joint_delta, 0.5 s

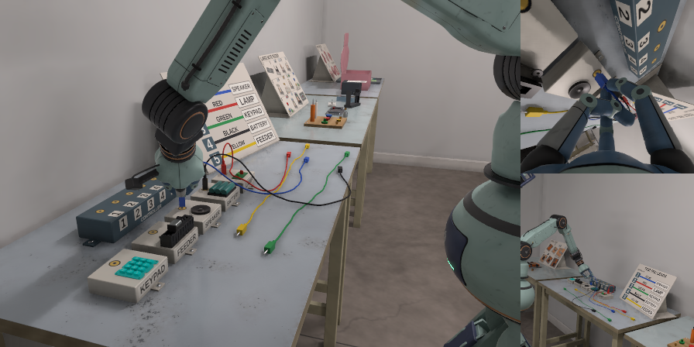R joints -18 47 92 -64 47 131, 580 30 69, 31 -56 -76, 35 -68 64, 15, tips 0 28 102, 9 3 147, -9 3 147. Torso joints 284. Base. Camera 191 722 378, 29 -90 -33, -95 -31 0

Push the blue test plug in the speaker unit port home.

R501516490498499502499t500500500i486498492m514498492 B500500500
